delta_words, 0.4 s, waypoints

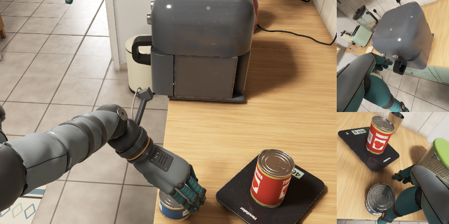R 15 613 472, 7 98 16, 92 0 -40, 92, tips 15 -7 124, 21 98 127, 4 103 125, -12 104 122, -28 103 103. L -180 338 828, 0 100 0, -76 0 -65, 96, tips 15 12 123, 21 -106 124, 4 -106 125, -13 -107 122, -28 -104 102. Camera 697, 0 65 76, 100 0 0

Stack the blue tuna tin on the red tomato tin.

R right 3 down 16 away 3 tipaway 0 open 4t500497500i500506499m500500500r500500500l500500500 L left 1 tipaway 0
